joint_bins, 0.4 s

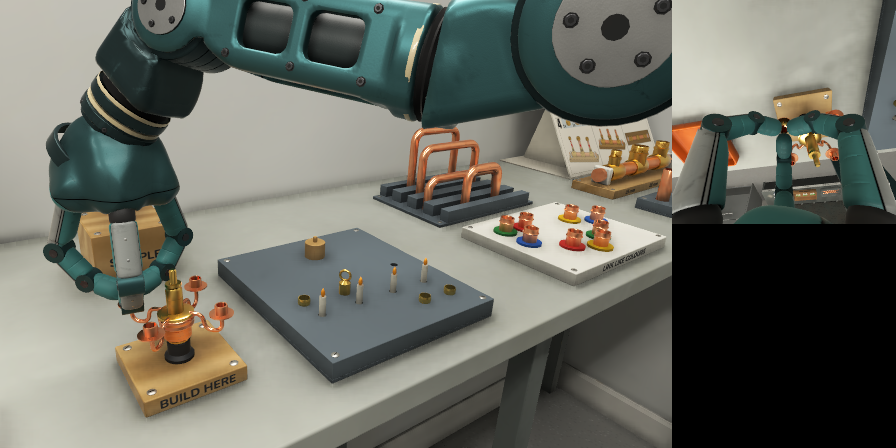R joints -18 24 73 14 -59 159, 553 174 56, 0 0 -100, -81 -59 0, 9, tips 0 -12 136, 11 6 136, -11 6 136. Torso joints 825. Camera 164 362 286, 60 -72 -36, -76 -65 4

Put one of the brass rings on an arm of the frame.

128 128 128 128 128 128 23 128 124 129 132 131 130 124 131 130 128
